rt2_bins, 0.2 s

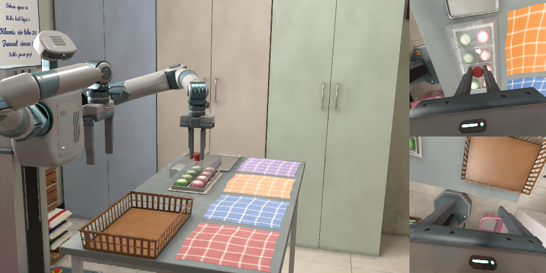R 403 -333 201, 0 0 -100, 0 -100 0, 128. L 620 87 107, 0 0 -100, 100 -6 0, 31. Base. Camera 1005 -1646 569, -20 96 -21, 98 20 2

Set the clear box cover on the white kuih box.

0 128 128 128 128 128 128 0 128 128 122 128 128 128 196 128 128 128
